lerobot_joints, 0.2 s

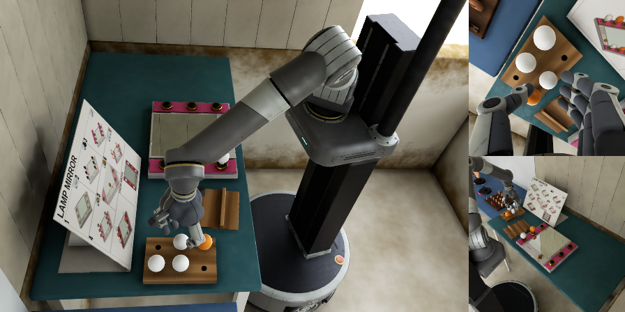R joints -50 44 -34 95 15 59 55, 588 253 951, 0 0 -100, 39 -92 0, 49, tips 0 -37 176, 30 34 178, 0 35 178, -30 35 178. Torso joints 813. Base. Camera 745 837 1923, -29 -62 -73, -94 31 11
{"j1.pos": -50.0, "j2.pos": 44.4, "j3.pos": -34.0, "j4.pos": 94.7, "j5.pos": 14.9, "j6.pos": 59.1, "j7.pos": 55.1, "grip.pos": 32, "thumb_x.pos": 0.0, "thumb_y.pos": -37.1, "thumb_z.pos": 175.9, "index_x.pos": 30.3, "index_y.pos": 34.1, "index_z.pos": 177.6, "middle_x.pos": 0.0, "middle_y.pos": 35.5, "middle_z.pos": 178.1, "ring_x.pos": -30.3, "ring_y.pos": 35.2, "ring_z.pos": 178.3, "t1.pos": 812.6, "forward.pos": 0.0, "left.pos": 0.0, "turn_left.pos": 0.0}

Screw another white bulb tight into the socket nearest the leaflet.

{"j1.pos": -49.7, "j2.pos": 45.4, "j3.pos": -33.5, "j4.pos": 94.6, "j5.pos": 15.8, "j6.pos": 58.1, "j7.pos": 55.1, "grip.pos": 32, "thumb_x.pos": 0.0, "thumb_y.pos": -36.8, "thumb_z.pos": 175.7, "index_x.pos": 30.3, "index_y.pos": 34.4, "index_z.pos": 177.7, "middle_x.pos": 0.0, "middle_y.pos": 35.1, "middle_z.pos": 178.0, "ring_x.pos": -30.3, "ring_y.pos": 34.3, "ring_z.pos": 177.5, "t1.pos": 812.6, "forward.pos": 0.0, "left.pos": 0.0, "turn_left.pos": 0.0}
